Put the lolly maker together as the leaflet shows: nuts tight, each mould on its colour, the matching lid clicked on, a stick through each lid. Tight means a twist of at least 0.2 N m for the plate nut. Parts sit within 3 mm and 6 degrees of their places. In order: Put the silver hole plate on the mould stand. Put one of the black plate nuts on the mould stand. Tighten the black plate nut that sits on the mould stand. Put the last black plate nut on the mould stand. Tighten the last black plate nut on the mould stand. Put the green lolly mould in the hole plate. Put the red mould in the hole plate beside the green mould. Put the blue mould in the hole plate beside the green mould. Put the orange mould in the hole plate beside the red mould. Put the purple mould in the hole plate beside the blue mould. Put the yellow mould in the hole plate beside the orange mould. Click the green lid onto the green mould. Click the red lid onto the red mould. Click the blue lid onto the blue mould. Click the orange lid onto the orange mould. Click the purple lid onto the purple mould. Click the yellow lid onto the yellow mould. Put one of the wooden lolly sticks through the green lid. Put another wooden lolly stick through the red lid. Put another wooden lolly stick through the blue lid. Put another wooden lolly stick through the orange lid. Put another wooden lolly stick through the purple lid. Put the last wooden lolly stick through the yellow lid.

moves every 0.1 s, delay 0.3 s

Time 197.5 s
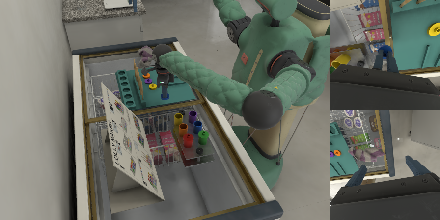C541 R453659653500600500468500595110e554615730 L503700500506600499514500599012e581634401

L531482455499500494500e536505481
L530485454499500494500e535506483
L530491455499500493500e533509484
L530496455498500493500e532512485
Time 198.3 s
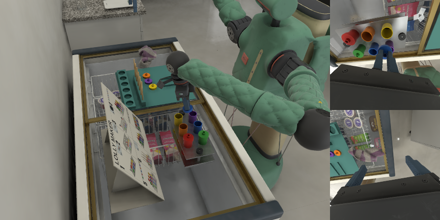C541 R453659654500600500468500595110e554615730 L527689464524597497513500599012e613639385

L502507497
hold
hold
hold
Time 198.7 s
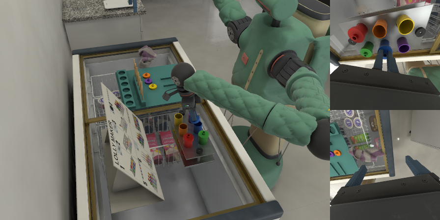C541 R453659654500600500468500595110e554615730 L531695457526597497513499599012e617643383

L503503499
L505506499
L506506499
L507504499
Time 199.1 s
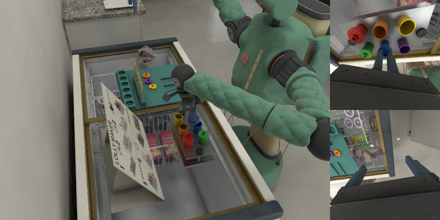C541 R453659654500600500468500595110e554615730 L531696457526597497513500599012e617643383

L508502498
L507500498
L506499499
L505500499
